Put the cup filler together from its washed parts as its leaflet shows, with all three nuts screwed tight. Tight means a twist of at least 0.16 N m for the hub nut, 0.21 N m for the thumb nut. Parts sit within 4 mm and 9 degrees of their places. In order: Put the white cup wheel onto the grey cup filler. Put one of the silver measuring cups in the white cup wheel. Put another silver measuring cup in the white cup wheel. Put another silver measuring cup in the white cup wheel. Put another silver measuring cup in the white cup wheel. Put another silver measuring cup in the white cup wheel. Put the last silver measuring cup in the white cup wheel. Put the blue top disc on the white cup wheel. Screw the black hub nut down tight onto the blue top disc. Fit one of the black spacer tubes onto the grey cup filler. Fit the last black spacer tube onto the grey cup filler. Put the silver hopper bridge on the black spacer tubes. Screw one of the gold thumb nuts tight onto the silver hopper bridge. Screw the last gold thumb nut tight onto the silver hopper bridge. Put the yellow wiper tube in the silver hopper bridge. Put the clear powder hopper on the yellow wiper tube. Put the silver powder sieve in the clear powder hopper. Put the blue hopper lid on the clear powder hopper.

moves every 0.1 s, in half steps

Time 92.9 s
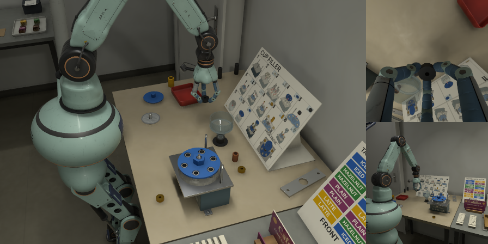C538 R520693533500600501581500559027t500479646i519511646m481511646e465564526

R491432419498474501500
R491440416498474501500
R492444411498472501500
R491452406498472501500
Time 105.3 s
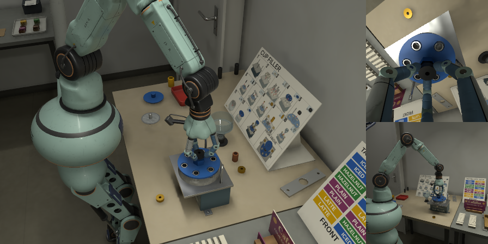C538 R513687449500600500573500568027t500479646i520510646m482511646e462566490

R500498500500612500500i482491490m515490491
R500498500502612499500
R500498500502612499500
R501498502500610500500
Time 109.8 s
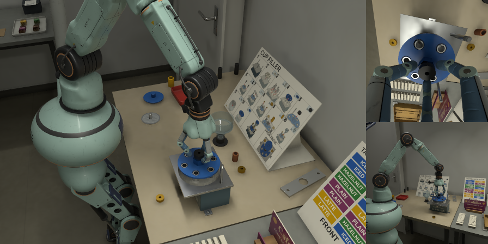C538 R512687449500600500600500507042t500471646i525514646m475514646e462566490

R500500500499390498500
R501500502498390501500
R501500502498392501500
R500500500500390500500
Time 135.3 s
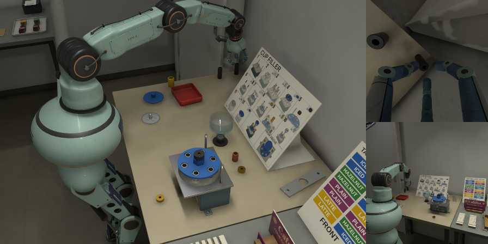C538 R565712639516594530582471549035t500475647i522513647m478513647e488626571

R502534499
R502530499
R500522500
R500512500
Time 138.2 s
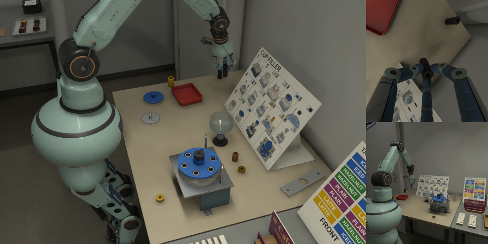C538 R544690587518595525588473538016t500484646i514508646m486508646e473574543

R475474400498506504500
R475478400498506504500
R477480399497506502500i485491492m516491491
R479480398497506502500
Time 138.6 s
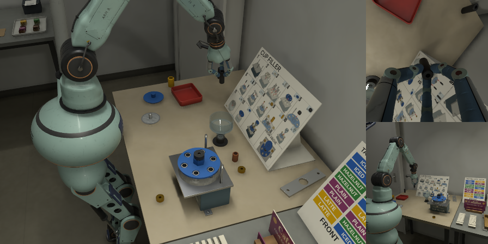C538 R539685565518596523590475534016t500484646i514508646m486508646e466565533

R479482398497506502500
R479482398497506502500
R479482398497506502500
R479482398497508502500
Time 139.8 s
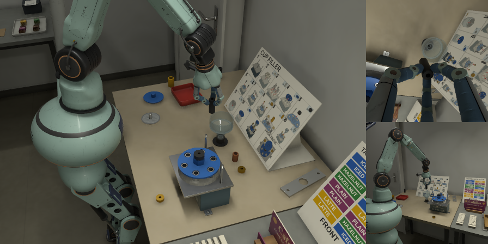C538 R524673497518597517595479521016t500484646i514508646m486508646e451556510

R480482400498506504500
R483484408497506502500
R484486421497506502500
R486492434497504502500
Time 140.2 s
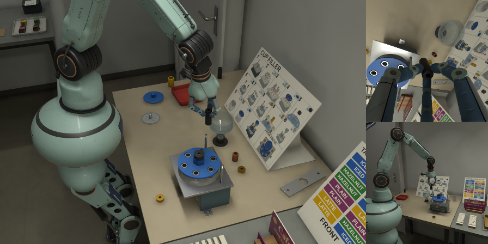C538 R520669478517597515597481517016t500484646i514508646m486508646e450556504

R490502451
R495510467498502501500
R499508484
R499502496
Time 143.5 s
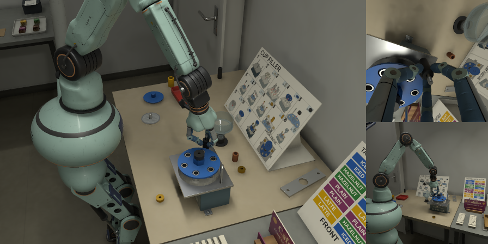C538 R518693470515598512597483516017t500483646i515508646m486508646e462565494

Rt500496500i503502500m497502500
Rt500496500i503502500m497502500
hold
Ri502502500m498501500
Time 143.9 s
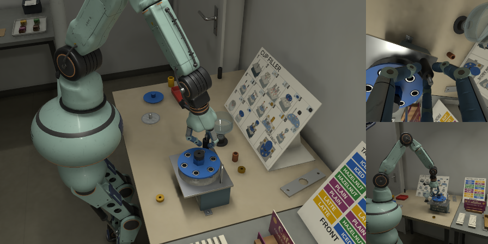C538 R518693470515598512597483516026t500479646i518510647m482510646e463565494

Rt500499500i502501500m498501500
hold
Rt500499500i501501500
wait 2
R500482500
R499462503
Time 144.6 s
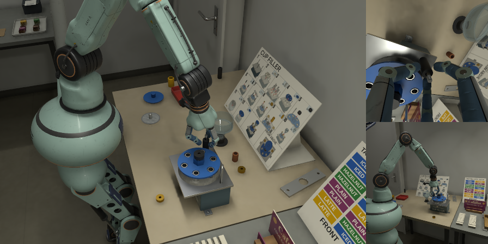C538 R519690470515598512597483516029t500477646i520512646m481511646e462564495

R502446518500498500500
R506442537
R510462568498496501500
R516488594498494504500t500497500i502501500m497501500
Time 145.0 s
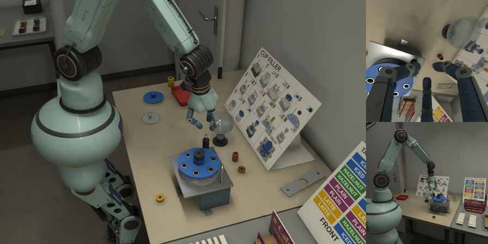C538 R520681481514598512597484519029t500477646i520512646m480511646e456559502

R520508603498492504500
R519516606499492503500i502501500
R518520604499492503500
R516520605499492503500
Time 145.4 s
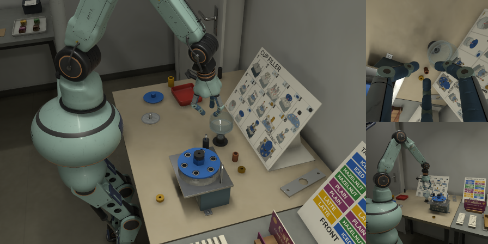C538 R524685504511599510596487525035t500475646i522513646m478512646e458559511

R517518602498494501500
R517518602498494501500
R518518604499492503500
R517518602499492503500
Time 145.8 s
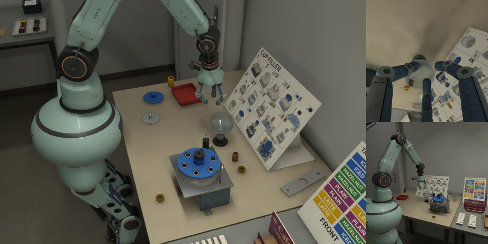C538 R528689526509599509595489530035t500475646i522513647m478512646e462562519

R516520605499492503500
R518518604498492501500
R518518604498492501500
R516520605499494503500
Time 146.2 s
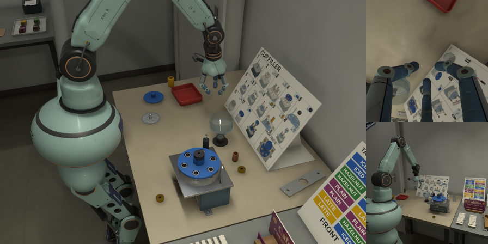C538 R531693549506600507593491536035t500475646i522513647m478512646e468566530

R516520605499494503500
R517518602497492502500
R517518602498492501500
R518518604498492501500
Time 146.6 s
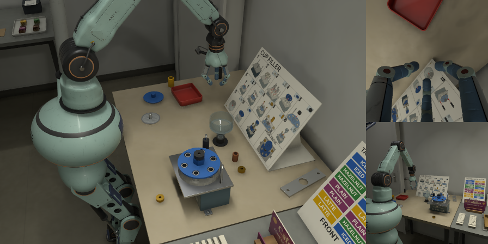C538 R535697572504600505591494541035t500475646i522513647m478512646e473574541

R517518602498494501500
R516520605498494501500
R517520602498492501500
R517518602498492501500
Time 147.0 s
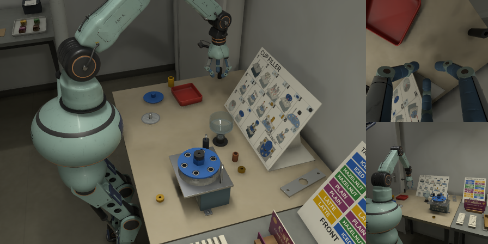C538 R538701595502600503589497546035t500475646i522513647m478512646e478584554

R518518604498492501500
R517518602498492501500
R515518599498494501500
R516518594498494501500
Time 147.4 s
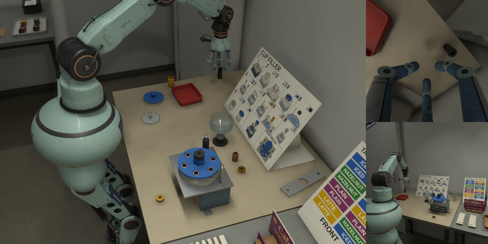C538 R542705617501600500586499550035t500475646i522513647m478512646e481599567

R514518580498494501500
R512518567500496500500
R508518548
R504520527502498499500
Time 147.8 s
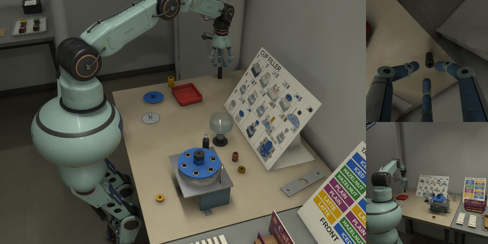C538 R544709629500600500585500553035t500475646i522513647m478512646e482616575

R502512513
R502504503
R502500499500500500500
hold
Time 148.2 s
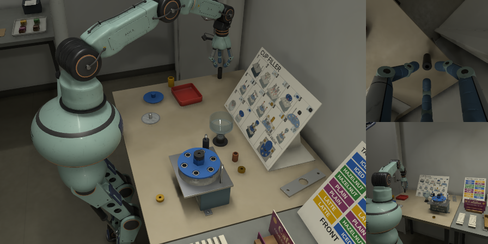C538 R544710630500600500585500553035t500475646i522513647m478512646e482618576

R500500500
R500502500
R500516500
R500532500
R500536500
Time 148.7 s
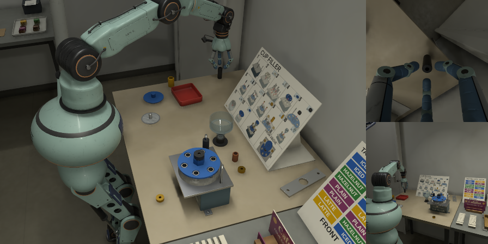C538 R544714630500600500585500553035t500475646i522513647m478512646e483621576

R500530500
R500516500
hold
R500500500
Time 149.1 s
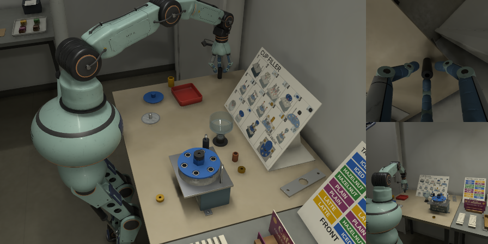C538 R544718630500600500585500553035t500475646i522513647m478512646e483623577

Rt500511500i490494500m510495500
hold
Rt500511500i490494500m510495500
Rt500502499i496498498m504498498
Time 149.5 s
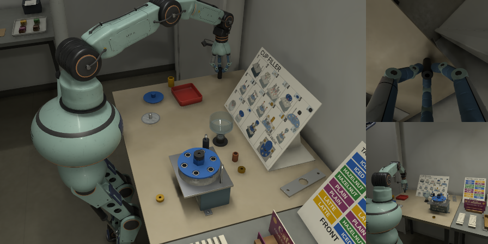C538 R544718630500600500585500553019t500484647i515509648m485509648e483623577

Rt500506496i490494494m509495494
Rt500511493i484491489m515491490
Rt500513493i483490489m517491490
Rt500512494i484491490
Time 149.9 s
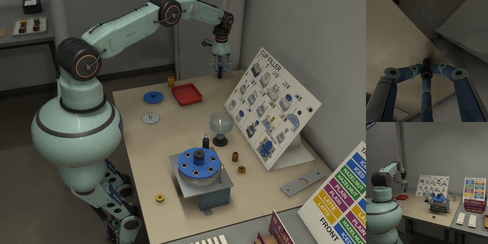C538 R544718630500600500585500553016t500484645i513508646m485508646e483623577

Ri485491491
hold
Ri485490491
R499492496
R497478485
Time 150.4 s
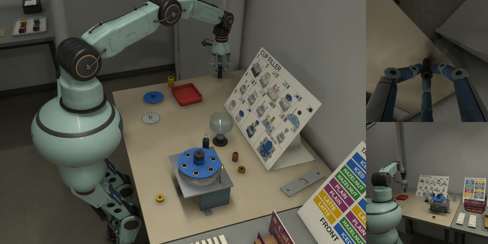C538 R544717630500600500585500553016t500484645i513508646m485508646e483622576

R493466466500502500500
R490458444
R486456423500504500500
R484454409
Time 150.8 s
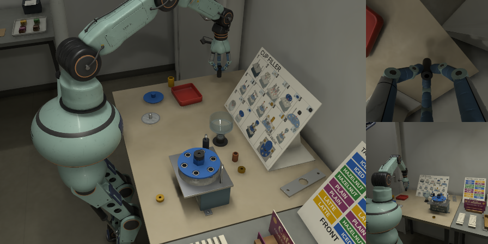C538 R541708616501600500586499551016t500484645i513508646m485508646e482605570

R484456409498504501500
R485462418498504501500
R487468431498504501500
R490474446
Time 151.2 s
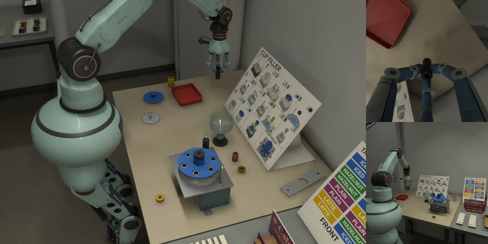C538 R538700599501600500587499549016t500484645i513508646m485508646e479589559

R492484464499502503500
R497494485
Ri486490491
hold
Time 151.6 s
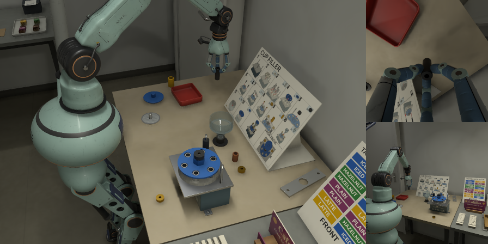C538 R538698596500600500587500548016t500484645i513508646m485508646e478586556

hold
B500499500
B499495500
B499490500
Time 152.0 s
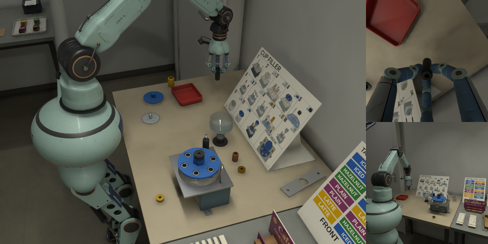C538 R538699595500600500587500548016t500484645i513508646m485508646e478586556

B498485500
B498481500
B497477500
B497473500
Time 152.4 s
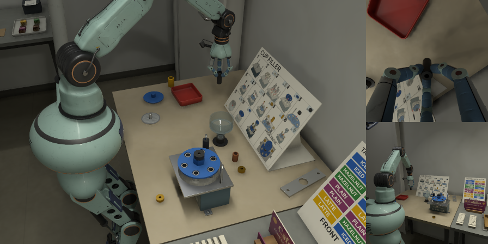C538 R539698586500600500587500548016t500484645i513508646m485508646e479586548

B496470501
B496467501
B496465500
B496464500
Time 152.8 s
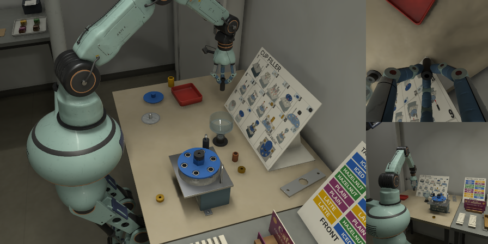C538 R542698571500600500587500549016t500484645i513508646m485508646e482586534

B495463500
B495464500
B496465500
B496466501
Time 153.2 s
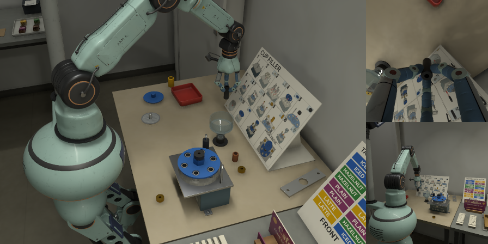C538 R544698557500600500587500549016t500484645i513508646m485508646e485586518

R501500502 B496467501
B497470500
B497474500
Ri487489491m516493491 B497478500
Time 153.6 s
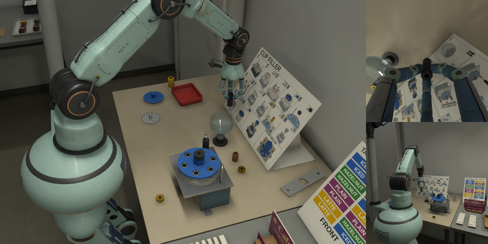C538 R547698543500600500587500549016t500484645i513508646m485508646e487586505

B498482500
B499487500
B499492500
B499496500
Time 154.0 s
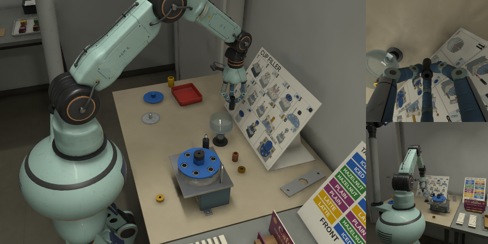C538 R548698538500600500587500549016t500484645i514507646m486508645e488586499

Rt500512494i485491491m515491492
hold
hold
hold
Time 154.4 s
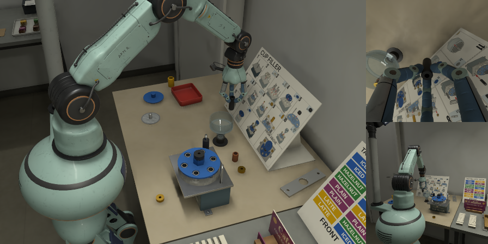C538 R548698538500600500587500549016t500484645i514507646m486508646e488586499

R499482498
R498464494500502500500
R495446479
R493440461500504500500
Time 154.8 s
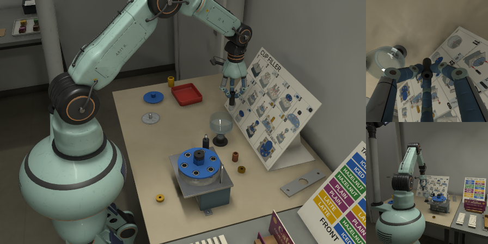C538 R547690535500600500588500548016t500484645i514507646m486508646e485582496

R486448434
R483462412498504501500
R481474399498504501500
R482482396498504501500
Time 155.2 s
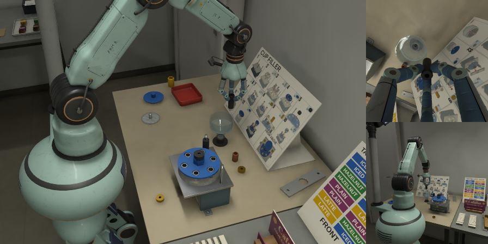C538 R544682519500600500589500545016t500484645i514507646m486508646e479571486

R481484399498504501500
R481482399498504501500
R481482399498506501500
R481484399
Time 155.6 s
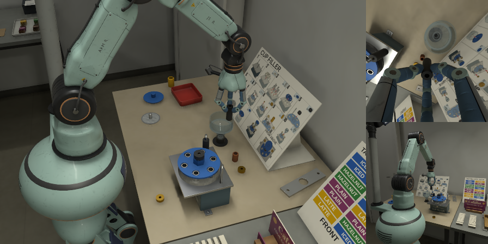C538 R540678494500600500591500542016t500484645i514507646m486508646e474564475

R480482397498504501500
R481482399498504501500
R481484399497504499500
R481484399497506499500
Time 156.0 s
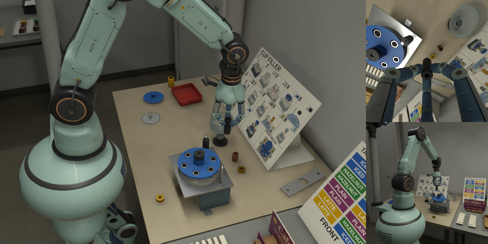C538 R536674471500600500592500539016t500484645i514507646m486508646e467559466

R481482399498506501500
R481482399498504501500m514491492
R484484402498504501500
R484484409498504501500
